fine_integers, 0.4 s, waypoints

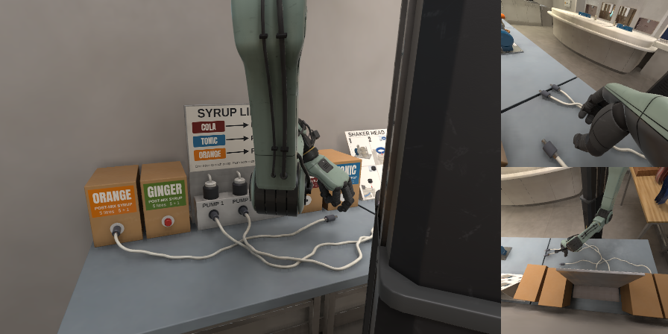R 35 -516 103, -6 -35 -94, -91 41 -10, 32, tips 19 31 148, 31 82 150, 8 82 150, -13 48 79. Base. Camera -39 344 438, 37 -89 -26, -92 -38 -1
3547,-51645,10278,15327,-24326,3897,3196,1949,3073,14829,3081,8207,14979,790,8152,15016,-1347,4814,7934,0,0,0

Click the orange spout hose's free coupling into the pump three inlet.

10117,-52491,6639,17473,-22312,2718,3225,1958,3077,14831,3093,8216,14987,787,8146,15019,-1345,4801,7971,8,0,-5
